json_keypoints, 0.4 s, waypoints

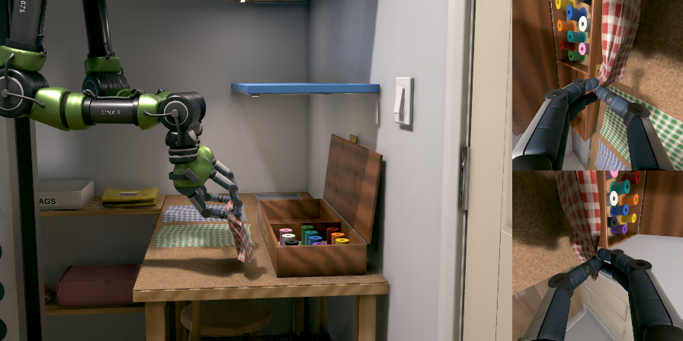R 428 -269 135, 68 0 -73, 73 1 68, 0, tips 0 -2 145, 12 8 147, -12 10 147. L 431 -82 136, 68 0 -73, -73 -1 -68, 0, tips 0 6 145, 12 -7 147, -12 -6 147. Base. Camera 383 -1587 410, 7 99 -14, 100 -8 -1
{"right": {"points": [346.7, -269.2, 222.8, 421.1, -269.6, 128.1, 435.8, -269.4, 141.7], "thumb": [0.0, -2.2, 144.9], "index": [11.5, 8.5, 146.7], "middle": [-11.5, 10.0, 146.6]}, "left": {"points": [349.9, -81.9, 224.0, 424.0, -82.0, 129.0, 438.7, -81.8, 142.6], "thumb": [0.0, 5.6, 145.3], "index": [11.5, -7.1, 147.0], "middle": [-11.5, -6.1, 146.6]}, "base": [0.0, 0.0, 0.000]}

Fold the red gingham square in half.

{"right": {"points": [350.9, -270.9, 203.2, 421.0, -270.2, 105.3, 436.2, -270.0, 118.2], "thumb": [0.0, 22.7, 128.6], "index": [11.5, -11.9, 136.3], "middle": [-11.5, -11.4, 136.1]}, "left": {"points": [352.2, -82.1, 203.5, 422.1, -81.7, 105.5, 437.4, -81.6, 118.4], "thumb": [0.0, -21.0, 128.3], "index": [11.5, 15.7, 135.3], "middle": [-11.5, 15.3, 135.2]}, "base": [0.0, 0.1, 0.000]}
